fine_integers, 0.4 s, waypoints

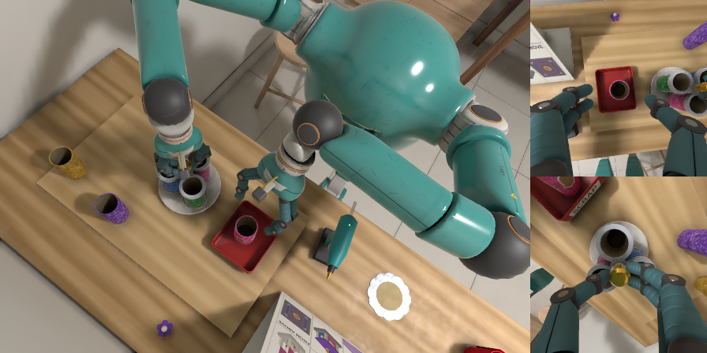R 500 -219 148, 1 0 -100, 81 -58 0, 21, tips 0 -19 145, 12 18 146, -12 19 146. L 498 -28 204, 41 -5 -91, -13 -99 0, 72, tips 0 46 145, 12 -44 146, -12 -44 146. Base. Camera 671 33 812, -36 -14 -92, -60 79 12
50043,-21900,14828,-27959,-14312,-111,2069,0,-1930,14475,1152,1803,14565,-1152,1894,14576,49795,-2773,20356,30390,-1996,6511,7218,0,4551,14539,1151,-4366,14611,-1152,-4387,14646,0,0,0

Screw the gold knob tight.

50215,-21890,14838,-31370,267,-50,609,0,-541,13976,1152,877,14280,-1152,932,14293,49819,-2811,20350,30391,-1996,6509,7268,0,4582,14540,1152,-4401,14612,-1152,-4422,14647,6,-6,0
